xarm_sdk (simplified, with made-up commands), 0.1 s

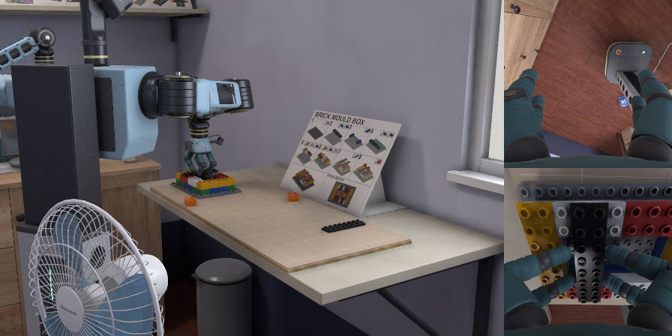R 524 -22 53, 0 0 -100, -53 -85 0, 32, tips 19 -24 110, 19 24 110, -19 24 110, -19 -23 109. L 287 421 298, 0 0 -100, 0 -100 0, 112, tips 19 66 131, 19 -66 131, -19 -66 131, -19 66 131. Base. Camera -1151 -1039 510, 88 43 -22, 44 -90 -1
right.set_servo_cartesian([523.9, -21.5, 52.8, -180.0, -0.1, -32.1])
right.set_gripper_position(240)
right.move_thumb(18.6, -23.6, 109.7)
right.move_index(18.6, 24.1, 109.7)
right.move_middle(-18.6, 24.1, 109.6)
right.move_ring(-18.6, -22.8, 109.3)
left.set_servo_cartesian([286.8, 420.7, 298.0, 180.0, 0.0, 0.0])
left.set_gripper_position(850)
left.move_thumb(18.6, 66.1, 131.0)
left.move_index(18.6, -66.1, 131.0)
left.move_middle(-18.6, -66.1, 131.0)
left.move_ring(-18.6, 66.1, 131.0)
base.move(0.0, 0.0, 0.0)

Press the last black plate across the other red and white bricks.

right.set_servo_cartesian([522.3, -25.2, 67.9, -179.9, -0.1, -32.1])
right.set_gripper_position(403)
right.move_thumb(18.6, -34.7, 117.1)
right.move_index(18.6, 36.0, 117.7)
right.move_middle(-18.6, 35.0, 117.5)
right.move_ring(-18.6, -34.7, 117.2)
left.set_servo_cartesian([286.3, 420.6, 297.9, 180.0, -0.1, 0.0])
base.move(0.0, -0.1, 0.0)
